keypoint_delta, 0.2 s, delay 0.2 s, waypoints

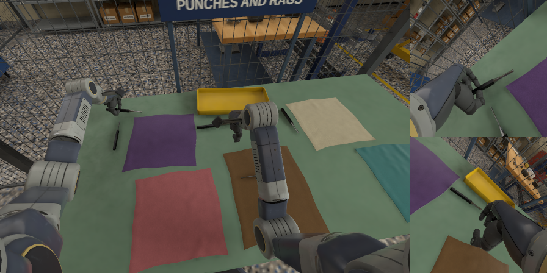R 107 535 428, 0 100 -1, -14 1 99, 14, tips 18 26 107, 17 67 108, 6 43 74, -10 40 66, -22 39 59. L -383 576 589, 0 100 0, 6 0 -100, 2, tips 17 -33 107, 18 -57 108, 6 -44 64, -10 -42 57, -22 -41 52. Base. Head 0 52. Camera 1453, 0 79 61, 100 0 0

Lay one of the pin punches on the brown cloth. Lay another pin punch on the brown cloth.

R444502565500500498499499507t500499501m500500500r500501500l500500499 L501500500499500505499500496t499497498i501504499m500500500r500500500l501501501 B500500500
